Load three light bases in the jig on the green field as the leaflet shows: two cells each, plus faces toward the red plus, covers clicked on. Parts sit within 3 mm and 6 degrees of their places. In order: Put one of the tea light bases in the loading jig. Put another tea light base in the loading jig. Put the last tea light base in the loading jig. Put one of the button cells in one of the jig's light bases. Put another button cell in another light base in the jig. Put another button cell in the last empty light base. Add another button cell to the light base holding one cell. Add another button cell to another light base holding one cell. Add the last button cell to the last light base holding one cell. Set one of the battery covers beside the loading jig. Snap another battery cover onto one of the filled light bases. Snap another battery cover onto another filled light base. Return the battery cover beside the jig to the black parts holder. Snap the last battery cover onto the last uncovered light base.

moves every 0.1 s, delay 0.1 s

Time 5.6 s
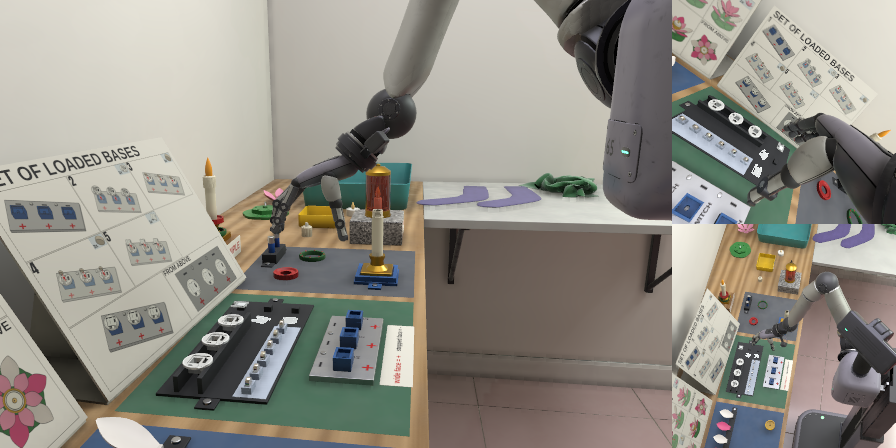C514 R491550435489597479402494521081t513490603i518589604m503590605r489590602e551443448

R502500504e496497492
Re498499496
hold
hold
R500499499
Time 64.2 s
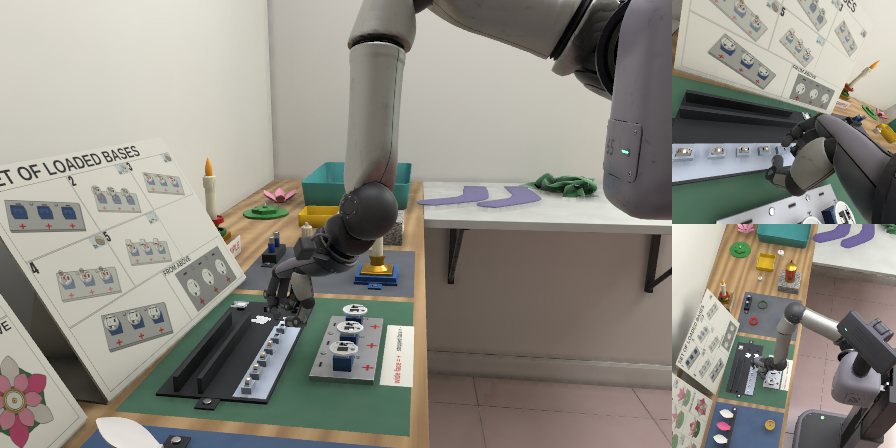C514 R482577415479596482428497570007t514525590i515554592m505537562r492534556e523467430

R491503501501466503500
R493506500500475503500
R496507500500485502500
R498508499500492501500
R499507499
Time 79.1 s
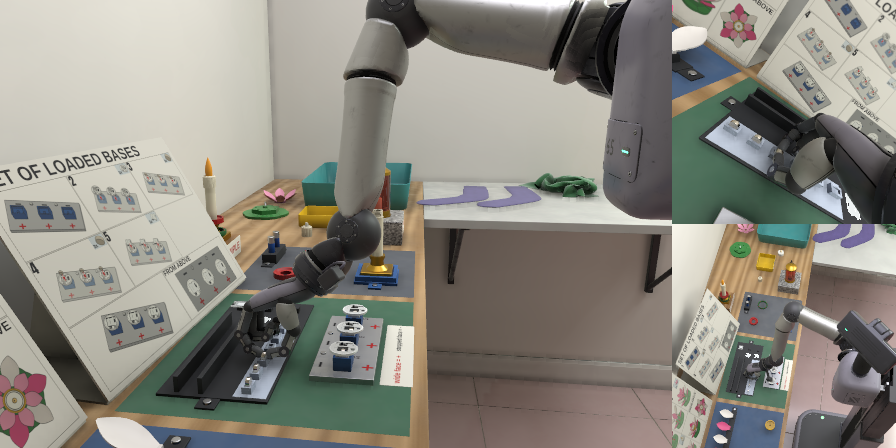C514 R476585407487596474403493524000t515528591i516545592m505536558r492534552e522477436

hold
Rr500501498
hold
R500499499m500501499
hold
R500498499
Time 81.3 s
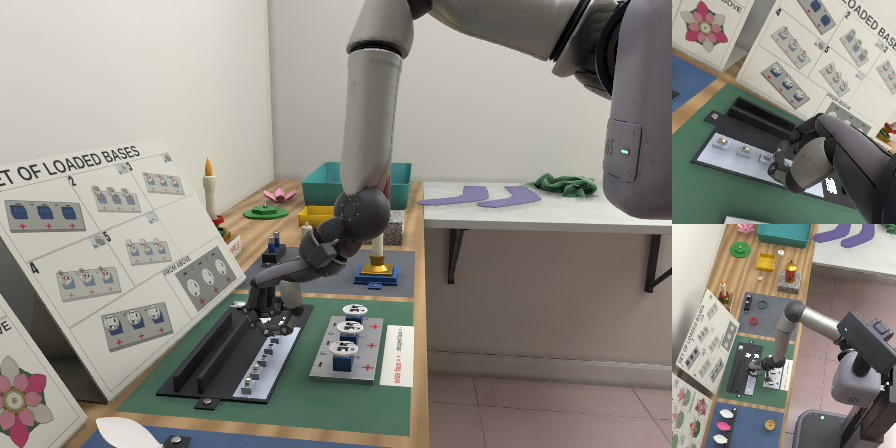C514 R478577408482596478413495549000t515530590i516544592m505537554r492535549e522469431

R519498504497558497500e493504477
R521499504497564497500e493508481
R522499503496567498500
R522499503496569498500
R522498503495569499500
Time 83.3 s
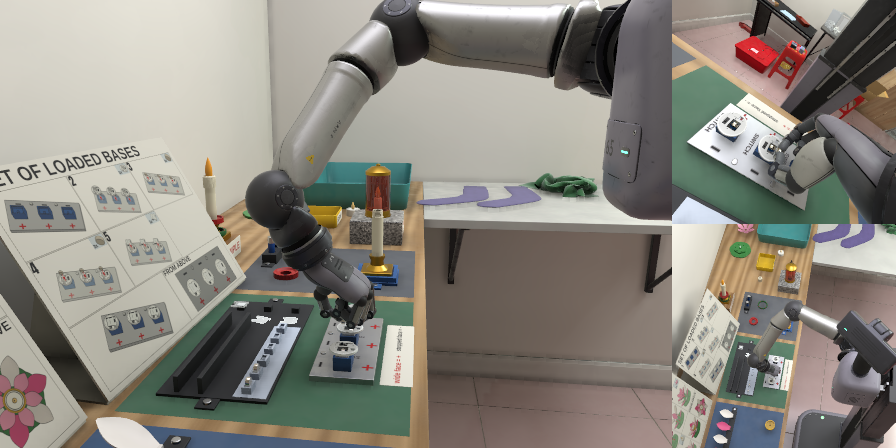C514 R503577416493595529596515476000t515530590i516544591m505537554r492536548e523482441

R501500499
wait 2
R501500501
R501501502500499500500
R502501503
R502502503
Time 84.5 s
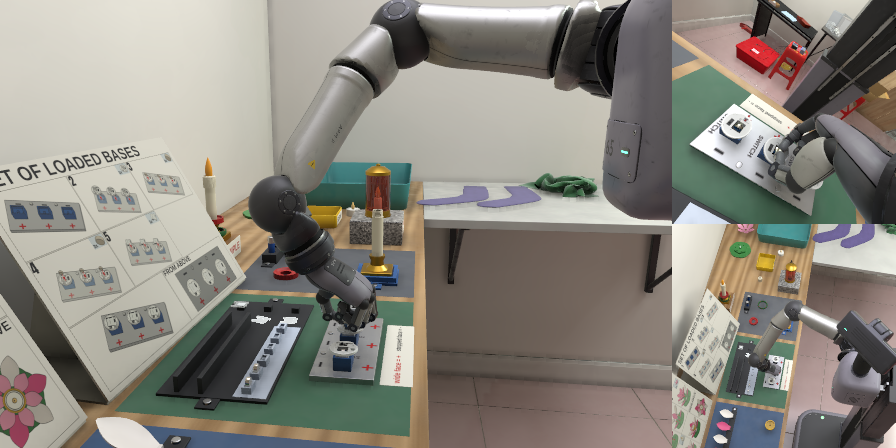C514 R504579418493596529596514476000t514530590i516544591m505537554r492536548e523483442

hold
R501500499500499499500
hold
R502500498500500498500
R502499498500500498500
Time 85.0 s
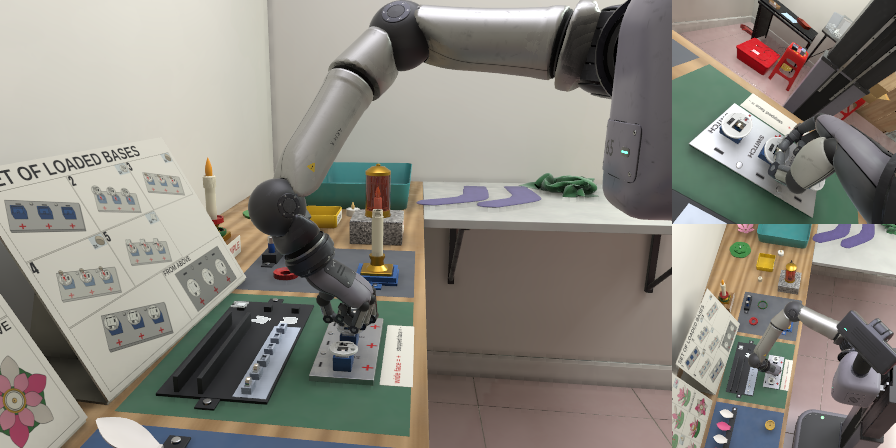C514 R504580418493596528596513477000t514530590i516544591m505537554r492536548e523483441

R502499499499500498500
R502499499499500498500
R502500499500500497500
R501500499500500496500
R500500499500500494500
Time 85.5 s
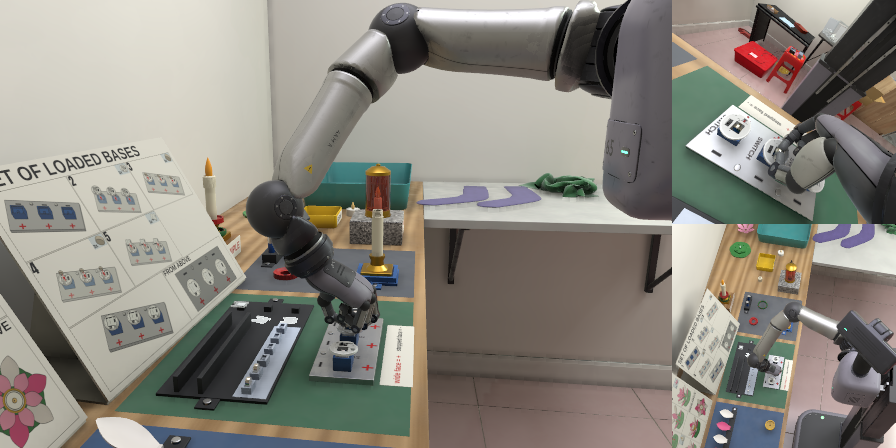C514 R505580418497596528597510477000t514530590i516544591m505537554r492536548e523484441

R499500500499500493500
R499500499499500491500
R499500499498500491500
R500499499499500492500
R500499499499500494500t500503499i500497498
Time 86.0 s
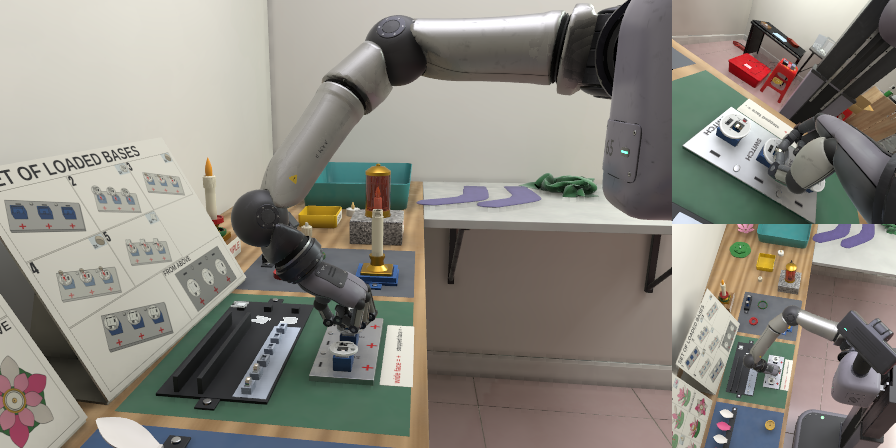C514 R504580417508596526597498477000t514530590i516544591m505537554r492536548e521488439

Rt500501500i500499500
Rt500499500i500501500
Rt500498500i500502500
Rt500496500i500503500
Rt500496500i500503499
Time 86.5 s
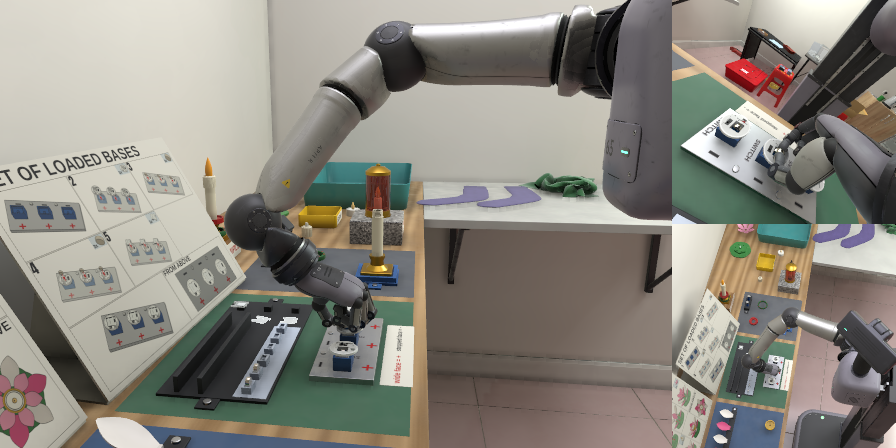C514 R504580417512596526597494477000t514529590i516546592m505537554r492536548e521490438

Ri500503500
hold
hold
hold
R501498500
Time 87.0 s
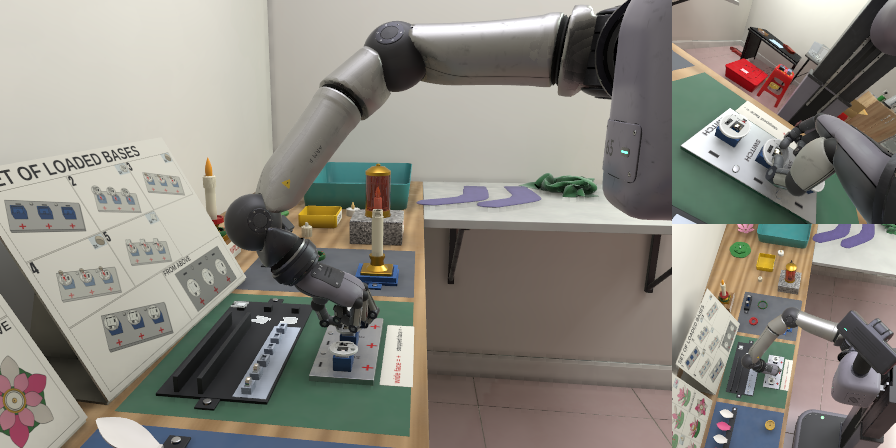C514 R504580417512596526597494477005t514525590i516549591m505537554r492536548e521490438

R501496500
R500494500
R499493500t500502500i499502500m500499503r500499503
R496494500m500500505r500498505
R493496501i499502500m500500505r500498505
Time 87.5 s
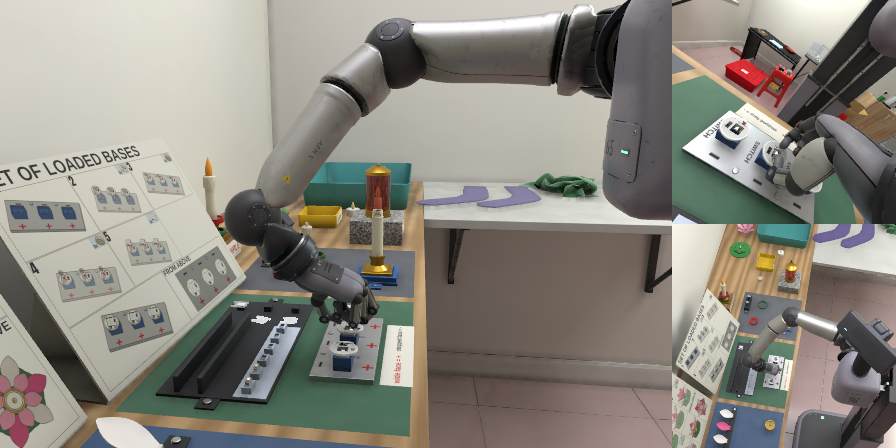C514 R504578418512596526597494477005t514526590i515550591m505537556r492535549e521489439

R492498501m500500505r500499504
R493500501m500499503r500500503
R495501501m500500502
R498502500m500500501
R500504500
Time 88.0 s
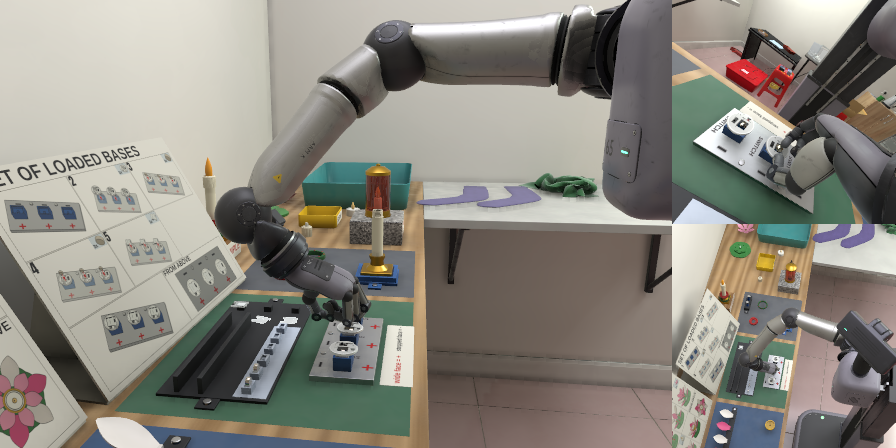C514 R501578418512596526597494477004t514527590i515552592m506536561r492534555e520490437

R501505499
R501505499
R500505499
R500504499
R500503499
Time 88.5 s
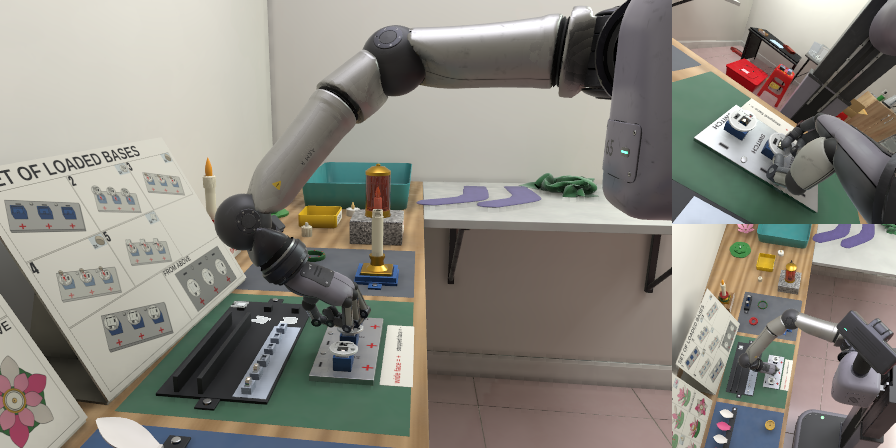C514 R501580418512596526597494477004t514527590i515552591m506536562r492534555e520492437

hold
hold
hold
R501498500
R501495500t500498501i499503501
R501490500t500498500
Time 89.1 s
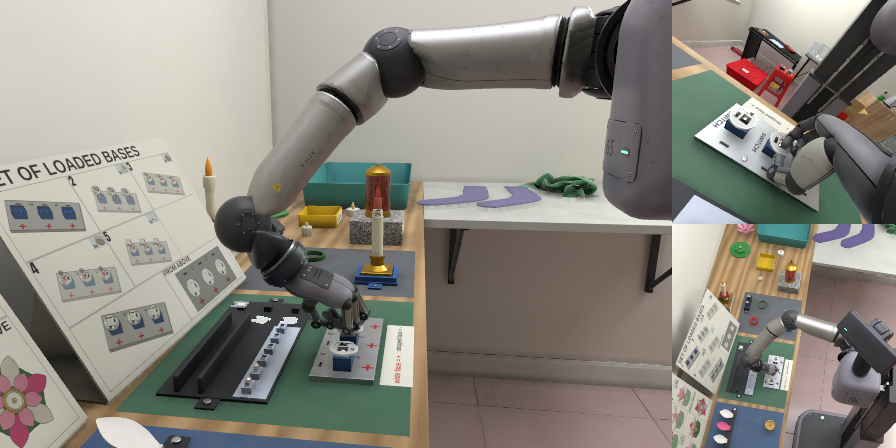C514 R501581418512596526597494477004t514527590i515552591m506536562r492534555e520492437

R500487499500499500500i500502500
R499487498500494500500t500499500
R498490496500488500500
R496494494500479500500
R493497492501472500500
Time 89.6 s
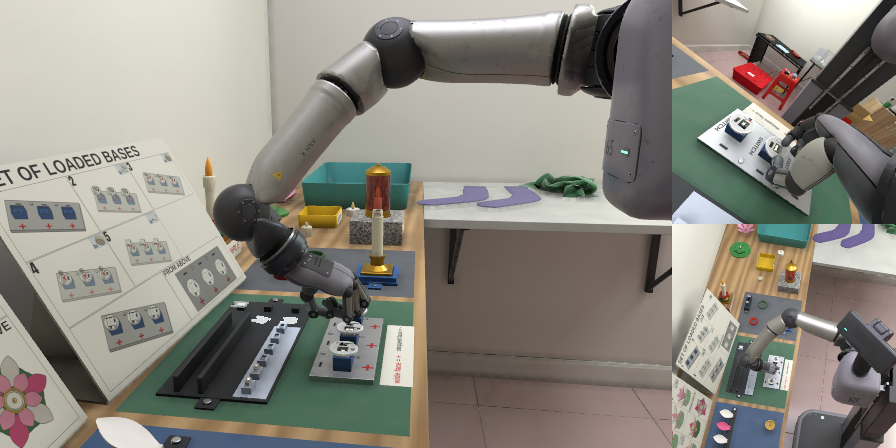C514 R501576418510596526599494485008t514525591i515554592m506536562r492534555e520489437

R491499490501462500500
R490500489501454500500
R488500487500445500500
R486500487500440500500
R485500486501437500500
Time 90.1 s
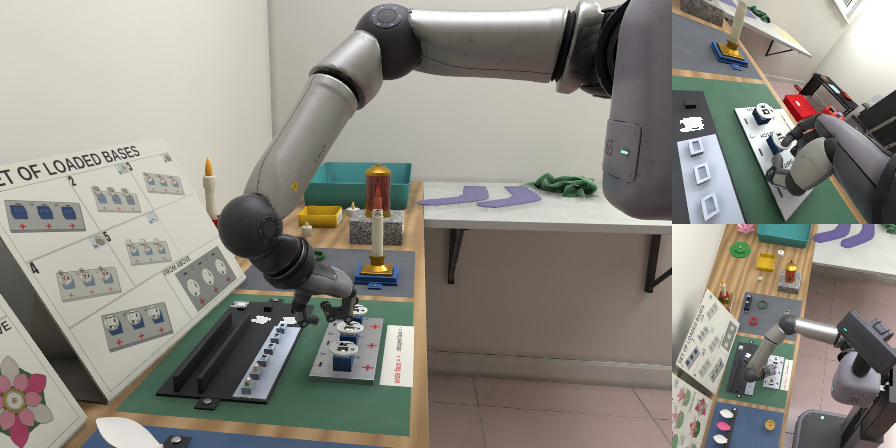C514 R496576414492596527589494546008t514525591i515554592m506536562r492534555e517487427

R484500487501436500500e499478476
R484500487501435500500
R484500487500435500500
R484500487500435500500
R483500487500435500500
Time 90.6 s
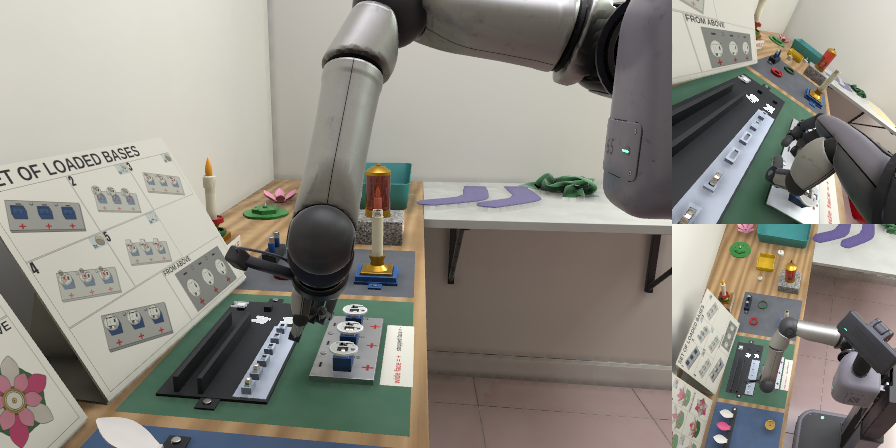C514 R488577408473596510515494599008t514525591i515554592m506536562r492534555e517478418

R483500488500435501500
R483500488500436501500
R484500488500440500500
R485500489500444500500
R486500490500452500500
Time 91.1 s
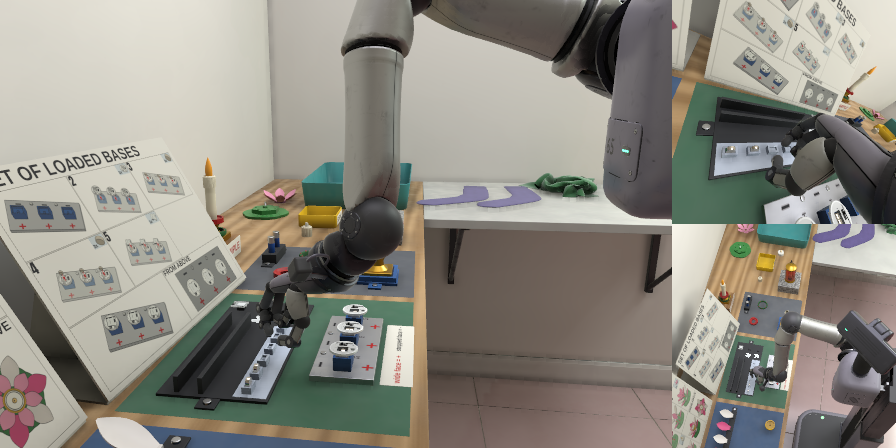C514 R480577402476596485430493571008t514525591i515554592m506536562r492534555e519470419

R488501493500460500500
R490503495500469501500
R493505496500478501500
R496507498500486501500
R498508498
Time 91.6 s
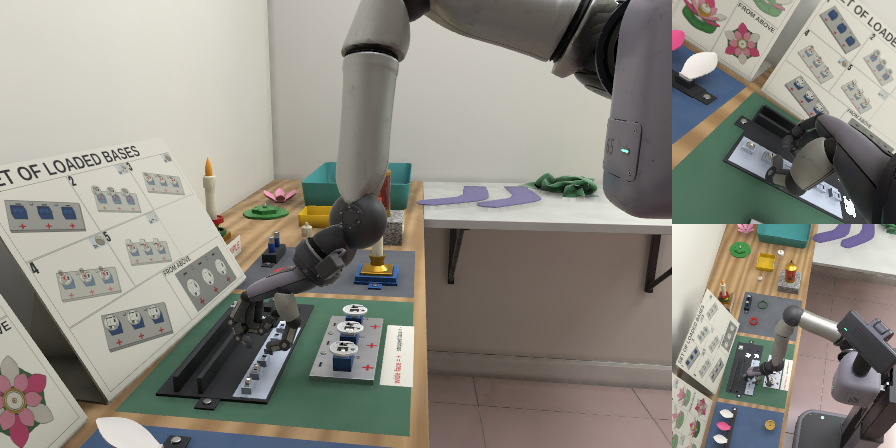C514 R476579399486596475404493527008t514525591i515554592m506536562r492534555e521470427

R499507499
R500505499
hold
R501501499
R500500499
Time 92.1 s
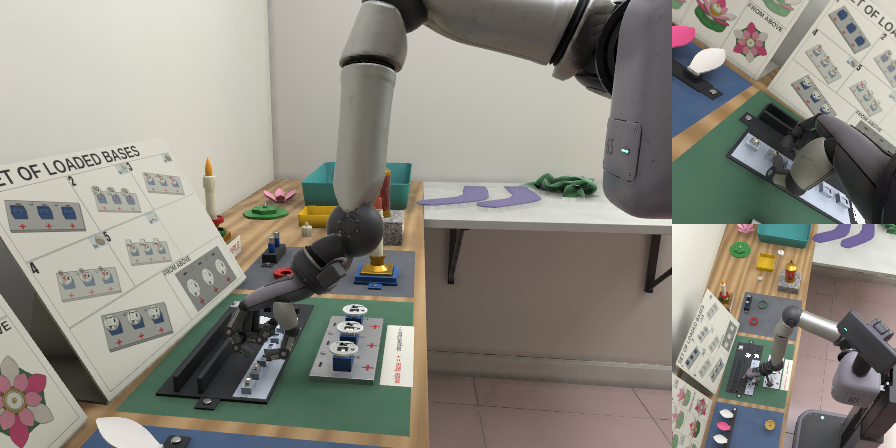C514 R476581399487596475403493524008t514525591i515554592m506536562r492534555e520473429

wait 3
R500500499
R499501499
R498503500500500499500
R497504500
R497504500
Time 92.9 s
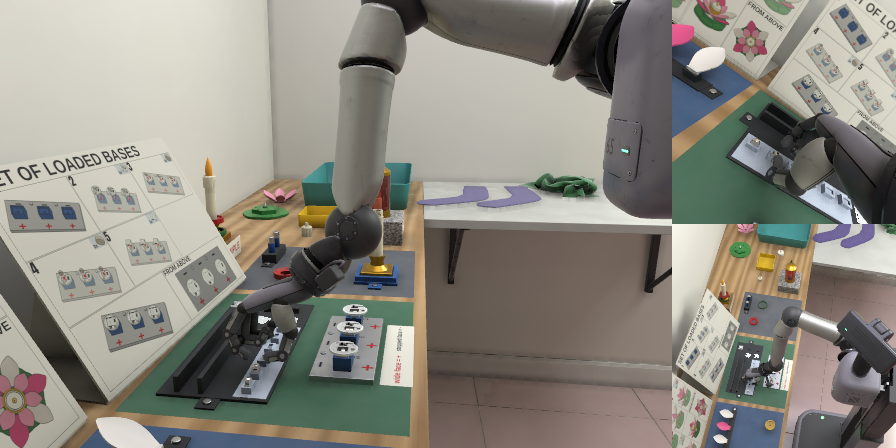C514 R476582399487596474403493524008t514525591i515554592m506536562r492534555e520473428

R498504499
R499505499
R500505499
R501504499
R501502499
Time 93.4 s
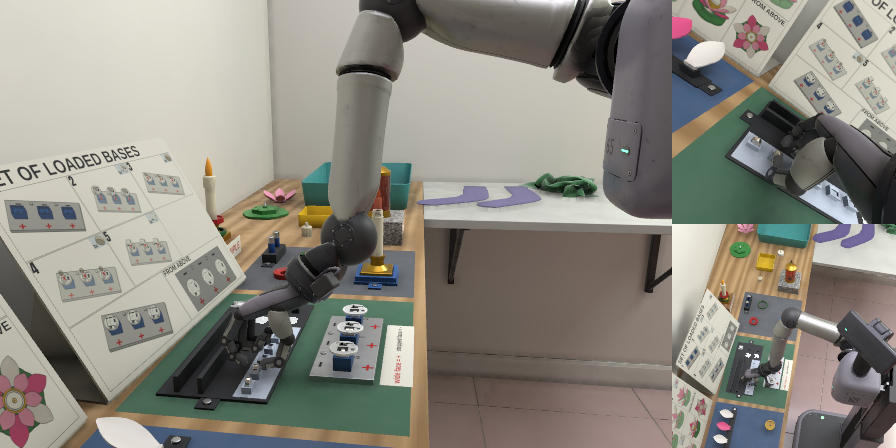C514 R475584399488596474403494524008t514525591i515554592m506536562r492534555e519475428

R501501499
hold
Rt500504500i500496500
Rt500505500i500495500
Ri500495500
Ri500495500
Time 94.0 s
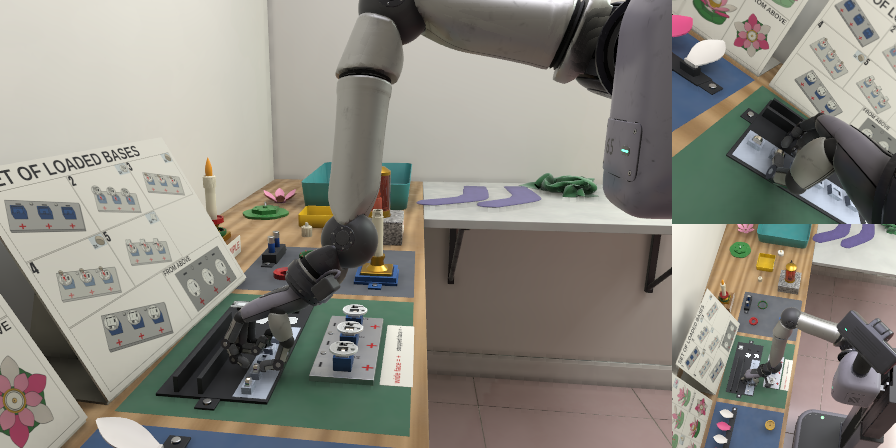C514 R475585399487596474403494524004t514528591i515551592m506536562r492534555e519476428

Rt500502500i501495500
Rt500502500i501495500
Rt500503500i501495500
Rt500500499i500499499
Rt501503497i501497497m500500498r500500498
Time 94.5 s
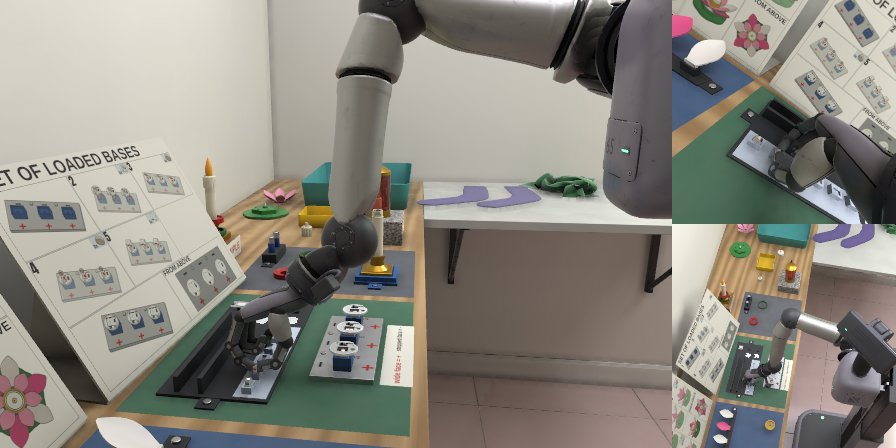C514 R475585399487596474403494524000t514531591i516545593m506536562r492534555e519476428

Rm500500497
Rt501504498i501496498r500500497
Ri500496499m500500497
Rm500500497r500500498
Rr500500498
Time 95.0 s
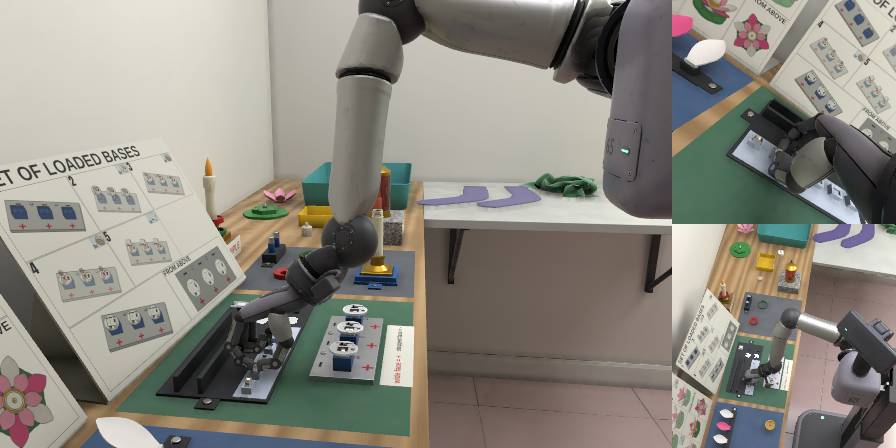C514 R475585399488596474403494524000t515531590i517545591m506536559r492534552e519476428

Rm500500497r500500498
hold
Rm500501498r500501498
R500498500
R501495500
R501490500
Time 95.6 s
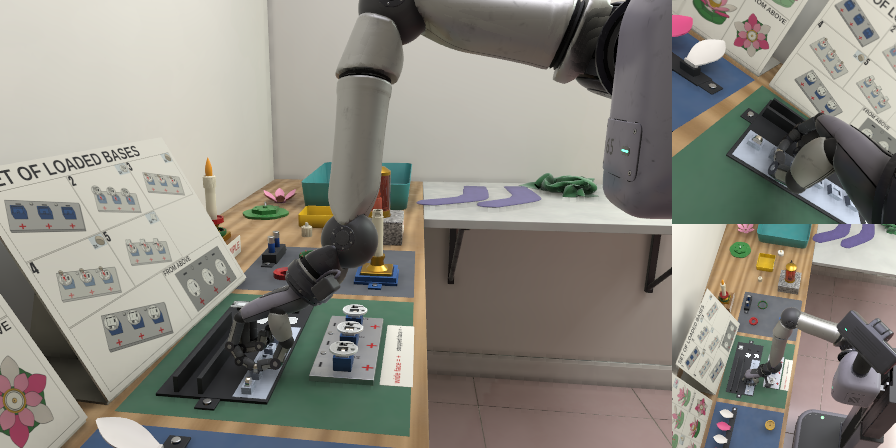C514 R475585399488596474403494524000t515530590i516545592m506537554r492535549e519476428

R501485499
R506482500500501501500
R516481502501501504500
R530483505501500507500
R542487508502500510500
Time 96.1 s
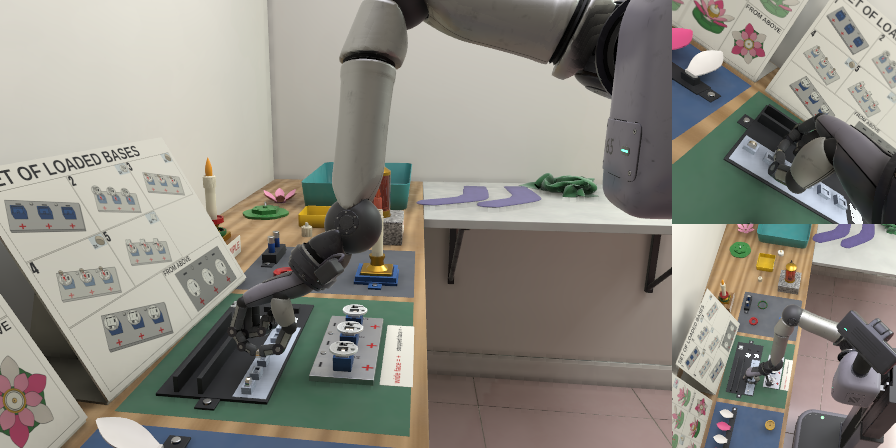C514 R477579399486596475403492525000t515530590i516545592m506537554r492535549e521471429

R550492509502500511500
R552495510502500511500
R546498508501500510500
R535500505501500508500
R521502503
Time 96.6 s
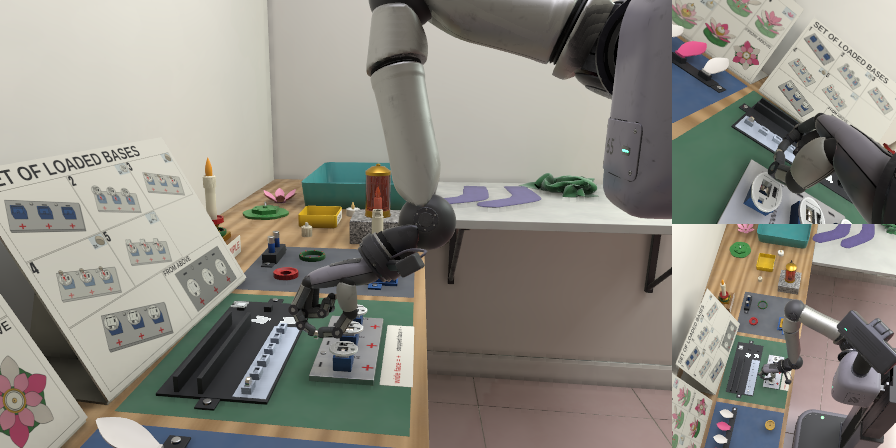C514 R495576404472593477406478524000t515530590i516545592m506537554r492535549e522472435

R510503501
R504503500500500501500
hold
hold
hold
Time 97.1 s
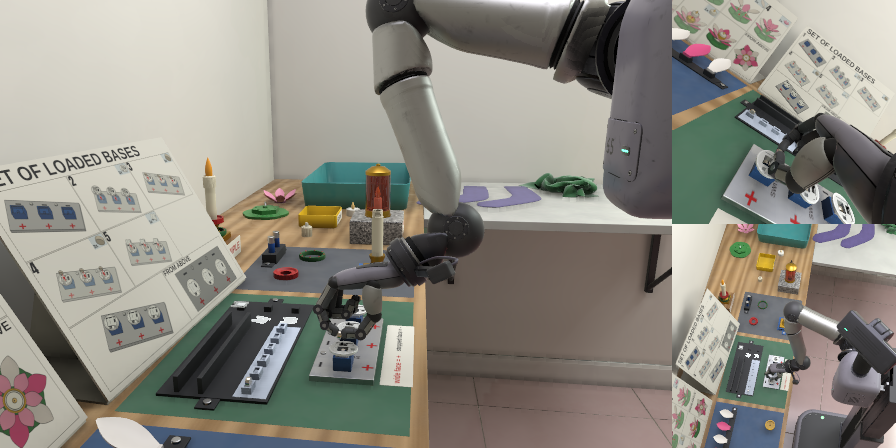C514 R500577405468592477407473524000t515530590i516545592m506537554r492535549e522476436

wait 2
R500500498
R500501497
R499503496
R499504496
R500504497
R500503497
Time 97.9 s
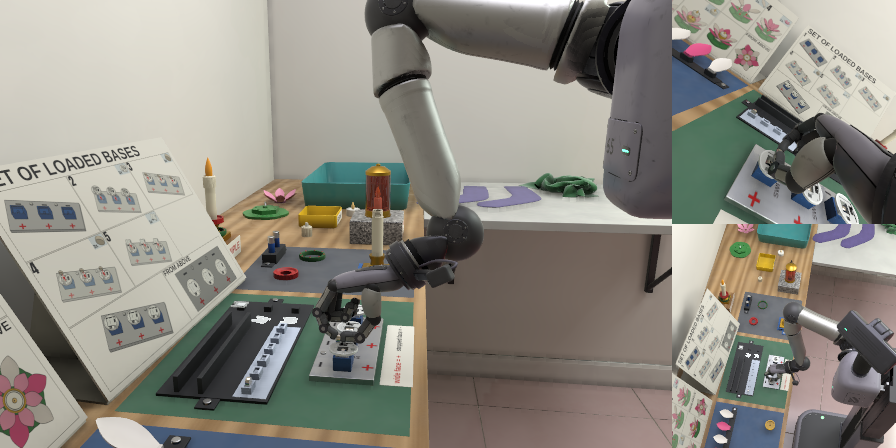C514 R500578404468592477407473524000t515530590i516545592m506537554r492535549e521477436

R500503498
hold
R500502499
R501501499500500499500
hold
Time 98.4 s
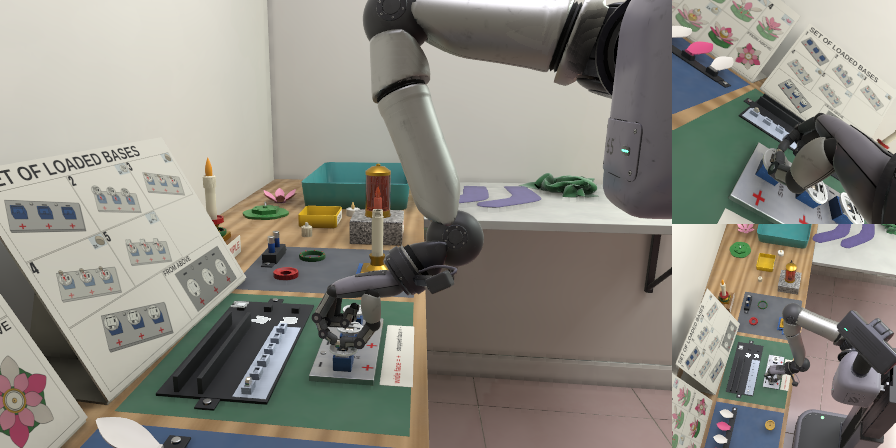C514 R500579403468592477407473524000t515530590i516545592m506537554r492535549e521479435

R502500499500500498500
R502500499500500498500
R502500499500500498500
R502500499500500498500
R502499499500500498500
